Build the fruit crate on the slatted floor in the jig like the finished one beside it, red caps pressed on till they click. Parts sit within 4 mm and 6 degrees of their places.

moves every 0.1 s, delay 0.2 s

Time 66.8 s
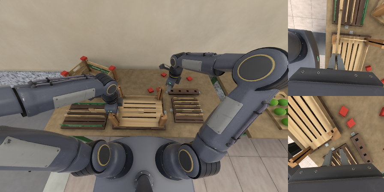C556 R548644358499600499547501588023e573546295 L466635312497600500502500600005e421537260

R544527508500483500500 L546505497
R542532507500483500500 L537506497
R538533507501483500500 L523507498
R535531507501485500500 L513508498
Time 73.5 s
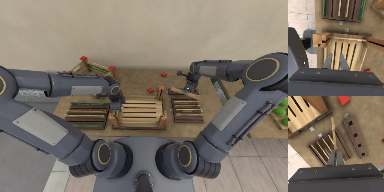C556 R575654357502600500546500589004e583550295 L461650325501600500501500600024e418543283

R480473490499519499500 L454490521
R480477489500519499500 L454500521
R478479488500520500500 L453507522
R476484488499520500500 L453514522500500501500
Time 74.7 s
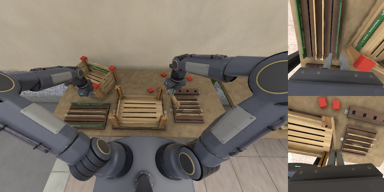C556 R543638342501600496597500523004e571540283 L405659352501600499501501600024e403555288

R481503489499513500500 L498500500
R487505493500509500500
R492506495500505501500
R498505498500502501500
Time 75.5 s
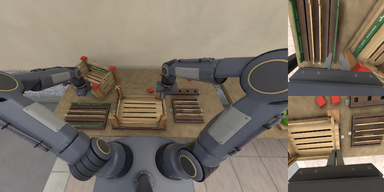C556 R532641337500600495600500498004e566539284 L402661354500600500502500600024e401558290

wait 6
R502500499 L502498499
hold
hold
hold
hold
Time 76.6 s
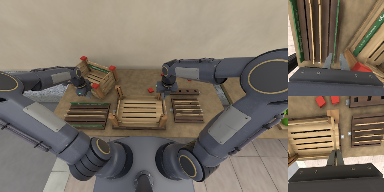C556 R532641337500600495600500498004e566539284 L402661354500600500502500600024e401557290

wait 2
R502501498
R502503498
R502505498
R501505499
R500504501
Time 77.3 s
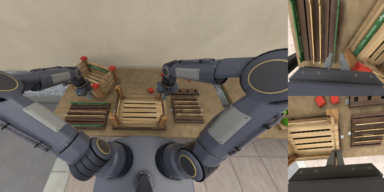C556 R533642337500600495600500498004e566539284 L402661354500600500502500600024e401557290

R500503502
R500503501502500500500
R501503499504500500500
R501502497504500500500
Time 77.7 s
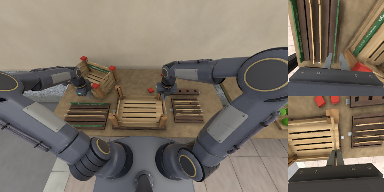C556 R533644337500600495600500498004e566540285 L402661354500600500502500600024e401557290

R501502497503500500500
R500502498
hold
hold
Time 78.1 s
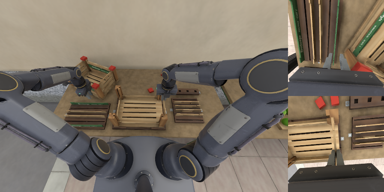C556 R533645337500600500600500498004e566539284 L402661354500600500502500600024e401557290

R501499499
R501500499 L500500499
R501507499 L493502499
R501516499 L484506498
R501530499 L471512496
R500542499 L464519495
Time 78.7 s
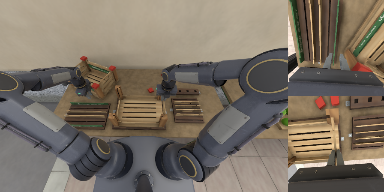C556 R533646337500600500600500498004e566539285 L401661354500600500502500600024e400558290

R500550499 L470528496
R501551499 L482534497
R501546499 L493536499
R501539498 L499535498
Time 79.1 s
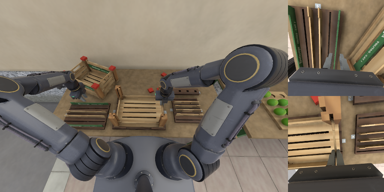C556 R533663337500600500600500498004e561544296 L389669353501600500502500600024e395563291

R501525499 L501527499
R501511499501500500519 L501516499500500500476
R501503499 L501507499
L501502499
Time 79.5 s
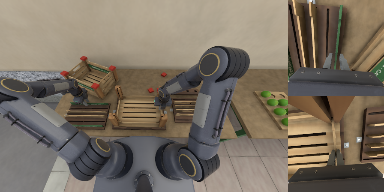C556 R533679337500600500600500498004e555552307 L387684352500600500501500600024e392571296

hold
hold
hold
hold
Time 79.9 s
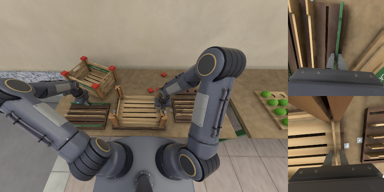C556 R533680337500600500600500498023e554552308 L386686353501600500502500600006e392573297

hold
hold
R501491499 L501492499
R501482499 L501482499
R501469499e517486480 L501468499
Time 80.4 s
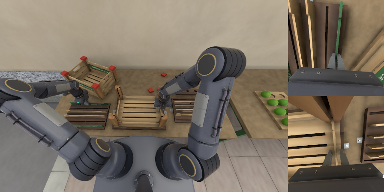C556 R533680337500600500600500498023e554552307 L387686352501600500502500600005e392573297

R503460499500498500500e521484474 L502457499
R508463499500494500500 L504449499
R512475497499489500500 L508449500
R517489496499485500500 L515455502500500501500
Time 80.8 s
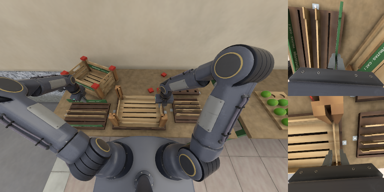C556 R533666337500600501600500500023e560546299 L387672353500600500502500600005e394566292

R520498496500482500500 L525462503
R522502496500481500500 L536469503
R521502496500481500500 L544474504
R521501496500481500500 L548478505
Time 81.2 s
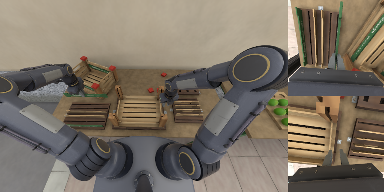C556 R540662335500600500597500523023e567544293 L394654354499600500502500600005e400556287

R522501496500480500500 L550478506e512493503
R521502496500481500500 L550480506500500501500e511495505
R522502496500481500500 L551480506
R522501496500480500500 L553483506
